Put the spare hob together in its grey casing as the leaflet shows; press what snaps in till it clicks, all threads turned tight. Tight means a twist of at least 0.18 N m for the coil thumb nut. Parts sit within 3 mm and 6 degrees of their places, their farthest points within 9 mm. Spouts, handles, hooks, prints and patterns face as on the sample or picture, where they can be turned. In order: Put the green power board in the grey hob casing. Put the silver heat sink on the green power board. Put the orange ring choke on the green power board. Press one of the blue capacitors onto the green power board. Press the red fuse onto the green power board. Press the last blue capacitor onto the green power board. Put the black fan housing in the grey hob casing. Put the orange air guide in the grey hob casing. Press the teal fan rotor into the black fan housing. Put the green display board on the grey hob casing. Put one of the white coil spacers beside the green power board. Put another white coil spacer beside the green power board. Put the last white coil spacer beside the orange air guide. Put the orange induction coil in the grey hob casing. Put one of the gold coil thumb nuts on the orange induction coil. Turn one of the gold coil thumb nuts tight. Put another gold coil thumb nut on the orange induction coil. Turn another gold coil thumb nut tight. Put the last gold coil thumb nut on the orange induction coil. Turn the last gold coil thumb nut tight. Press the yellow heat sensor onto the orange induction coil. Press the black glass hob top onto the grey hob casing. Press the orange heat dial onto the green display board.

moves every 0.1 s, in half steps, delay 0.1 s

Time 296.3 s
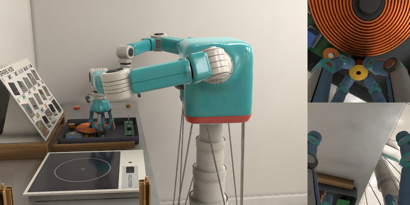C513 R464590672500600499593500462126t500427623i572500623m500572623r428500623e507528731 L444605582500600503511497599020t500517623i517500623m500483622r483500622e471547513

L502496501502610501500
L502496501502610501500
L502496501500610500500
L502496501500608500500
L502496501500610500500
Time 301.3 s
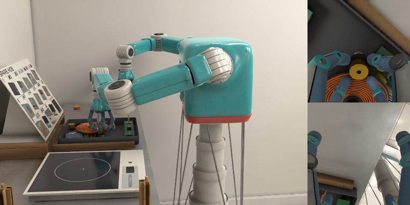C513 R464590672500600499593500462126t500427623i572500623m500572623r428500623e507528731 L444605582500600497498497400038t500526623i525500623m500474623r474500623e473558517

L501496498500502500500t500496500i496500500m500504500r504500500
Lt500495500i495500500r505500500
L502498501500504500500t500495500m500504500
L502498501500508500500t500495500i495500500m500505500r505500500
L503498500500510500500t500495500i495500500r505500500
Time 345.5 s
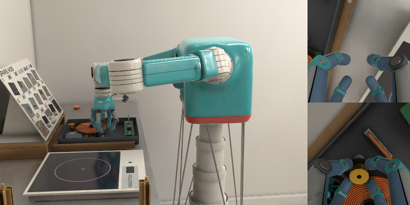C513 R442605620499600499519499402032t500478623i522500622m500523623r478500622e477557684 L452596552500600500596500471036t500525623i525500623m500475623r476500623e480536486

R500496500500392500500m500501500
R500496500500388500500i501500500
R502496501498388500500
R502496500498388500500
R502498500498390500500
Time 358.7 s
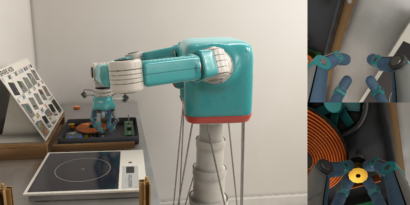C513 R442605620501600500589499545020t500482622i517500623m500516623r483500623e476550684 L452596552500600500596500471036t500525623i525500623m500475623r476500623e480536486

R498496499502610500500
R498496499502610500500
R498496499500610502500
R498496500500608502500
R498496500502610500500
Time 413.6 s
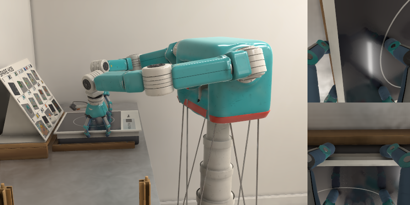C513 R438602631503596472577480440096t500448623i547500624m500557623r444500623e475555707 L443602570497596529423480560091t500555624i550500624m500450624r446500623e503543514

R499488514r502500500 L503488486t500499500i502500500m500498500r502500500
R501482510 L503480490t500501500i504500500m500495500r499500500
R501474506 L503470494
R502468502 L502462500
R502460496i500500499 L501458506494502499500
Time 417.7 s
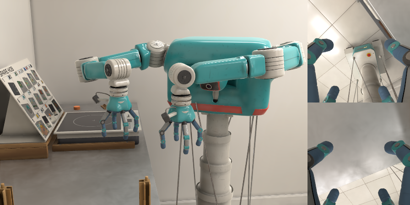C513 R473590524500600500590500544096t500445623i555500623m500555623r445500623e434546585 L523590495501600500402501479096t500555624i554500623m500445624r445500624e591531518

R500498500 B494546544
B495548533
L497496503500502500500 B495549524
R501496504 B496551512
L499498503 B496552500
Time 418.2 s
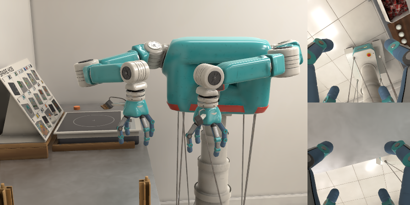C513 R486589510500600500582500558096t500445623i555500623m500555623r445500623e439546565 L540590490500600500407500464096t500555624i554500623m500445624r445500624e604531523

R498498505 B494552489
R498496507498502501500 L498496505 B491553475
B486550479
B482547476
R502498499 B480546464
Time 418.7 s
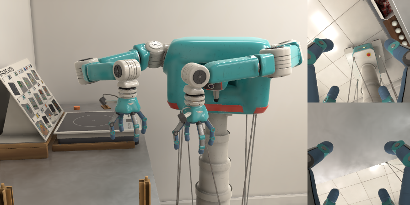C513 R478589522500600500587500549096t500445623i555500623m500555623r445500623e436546581 L529590496501600500403501474096t500555624i554500623m500445624r445500624e596531522

R497498504 B479543456
L498496504 B478540453
B478537451
B479534454
B481531461
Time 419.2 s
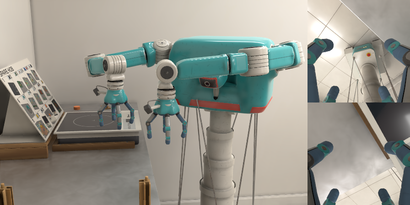C513 R464589556500600500596500526096t500445623i555500623m500555623r445500623e437546623 L508590519501600500400501498096t500555624i554500623m500445624r445500624e579531528

B484528470
B488526481
B492524495
R500498497 L501500496
hold
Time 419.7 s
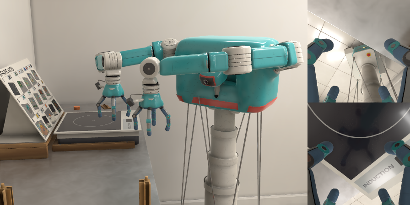C513 R460590579500600500599500511096t500445623i555500623m500555623r445500623e444546650 L497590536501600500401501513096t500555624i554500623m500445624r445500624e569531534

hold
hold
hold
hold
hold
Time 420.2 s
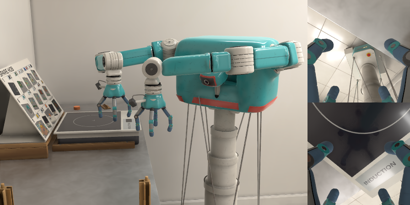C513 R461589578500600500599500513096t500445623i555500623m500555623r445500623e443545648 L499590535500600500401500511096t500555624i554500623m500445624r445500624e571531534

hold
hold
R491498522t500504500i495500501m500497500r504500500 B500500500
R478500545500498500500t500512500i487500501m500489500r512500500
R466502569500496500500i487500500m500489500r512500500
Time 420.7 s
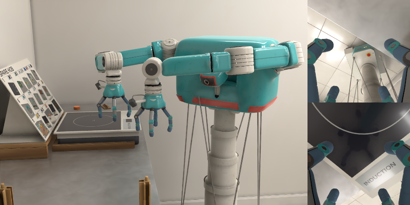C513 R460590579500600500599500513095t500446623i554500623m500554623r446500623e443545649 L499590534500600500401500511096t500555624i554500623m500445624r445500624e571531534

R458502584500496500500t500508500i489500500m500489500r512500500
R456502593500496500500t500504500i488500500m500488500r512500500
R453502596500496500500t500503500i488500500m500488500r512500500
R451502598500494500500t500509500i495500500m500489500r505500500
R452502597500494500500t500512500i495500500m500494500r506500500
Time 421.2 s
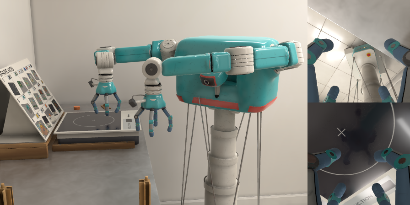C513 R448591601500600500599500516065t500458623i536500624m500537624r464500623e441540673 L499590534501600500401501511096t500555624i554500623m500445624r445500624e571531534

R453504596500496500500t500503500i494500499m500495499r506500499
R452504594500496500500t500511497i480500494m500481494r521500494
R452502597500496500500t500505499i495500499m500494499r505500499
R453502596500496500500t500513497i488500496m500487496r512500496
R452502594500496500500t500498501i509500502m500509502r491500502
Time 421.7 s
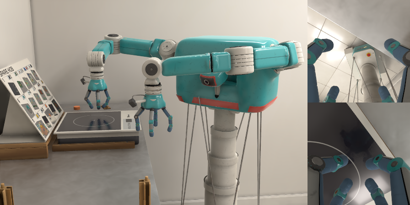C513 R435593626500600500598500521036t500472622i521500621m500521621r479500621e448526697 L499590534501600500401501511096t500555624i554500623m500445624r445500624e571531534

R450502596501494501500i509500502
R452502597i510500503r490500503
R452504597500496500500m500505501
R452504597500494500500
R452504594500494500500
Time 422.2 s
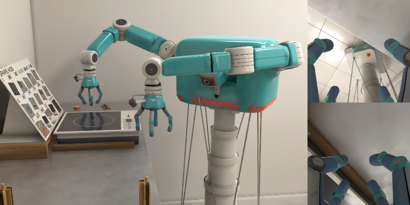C513 R422595652500600500597500525045t500471623i530500623m500529623r470500623e458509706 L499590534501600500401500511096t500555624i554500623m500445624r445500624e571531534

R450502596500494500500
R453502596
R453502596499496501500
R453504596500494500500
R452504597501494501500
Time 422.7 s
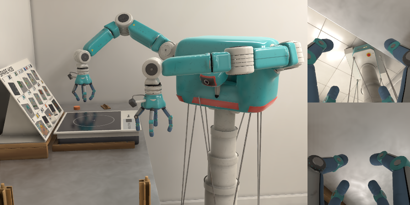C513 R409596677500600499596500529046t500470623i530500623m500530623r470500623e462503708 L499590534500600500401500511096t500555624i554500623m500445624r445500624e571531534

R453504596501494501500
R452504594
R452504594500496500500
R455504594500494500500
R459502587500494500500
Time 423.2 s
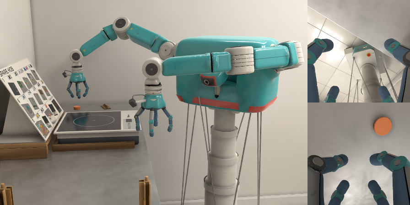C513 R395598703500600500595500533046t500470623i530500623m500530623r470500623e459510708 L499590534500600500401500511096t500555624i554500623m500445624r445500624e571531534

R469502567
R478500545501498501500
R488498525
hold
hold
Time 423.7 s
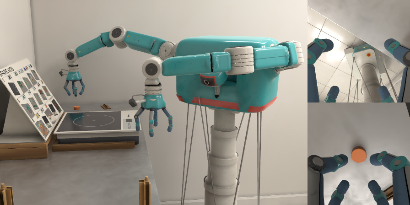C513 R387599718500600500593500536046t500470623i530500623m500530623r470500623e455520708 L499590534500600500401500511096t500555624i554500623m500445624r445500624e571531534

hold
R503516500
R506534497
R508550497
R510556498
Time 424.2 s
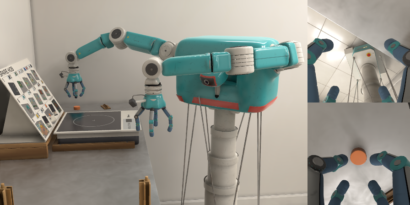C513 R388603718500600500593500536046t500470623i530500623m500530623r470500623e454522708 L499590534500600500401500511096t500555624i554500623m500445624r445500624e571531534

R508556500
R504548498
R501536501
R501522501
R501510501
